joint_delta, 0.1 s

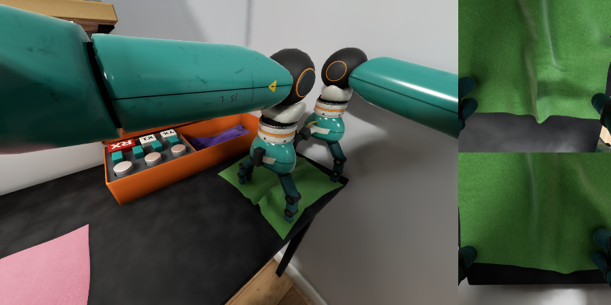R joints 35 42 -19 90 48 -103 3, 457 -327 23, -2 -2 -100, 93 37 -3, 114, tips 0 -66 145, 12 65 147, -12 65 146. L joints 75 -4 -67 59 -120 87 -85, 392 -158 23, -2 0 -100, -94 -35 2, 114, tips 0 66 146, 12 -65 147, -12 -65 147. Torso joints 483. Base. Head -15 35. Camera 193 -23 296, 79 -21 -57, -26 -97 0

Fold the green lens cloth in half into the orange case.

R500501501502500500500501t500500501i500500500m500500500 L498495502506496507503500t500500500i500500500m500500500 B500500500
